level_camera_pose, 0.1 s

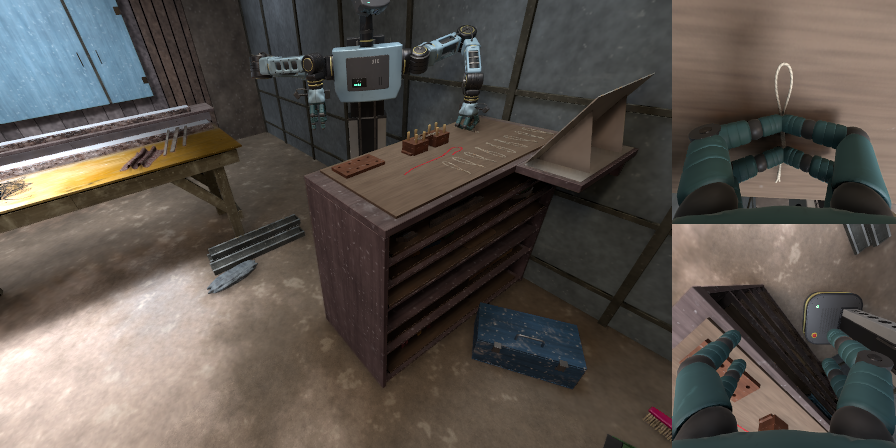R -99 375 1288, 0 100 0, 4 0 100, 89, tips 18 -53 131, 19 53 131, -19 53 131, -19 -53 131. L 576 519 1444, 0 100 0, -79 0 -61, 0, tips 19 3 109, 19 -7 109, -19 -5 109, -19 4 109. Base. Camera 1403, -5 57 82, 100 8 0
R475594572500600500504500600089t500500500i500500500m500500500r500500500 L644630611500600500421500439000t500500500i500500500m500500500r500500500 B500500500

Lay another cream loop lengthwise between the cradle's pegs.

R475594572500600500504500600090 L643622610500600500422500438000t500486486i500520479m500520478r500480478
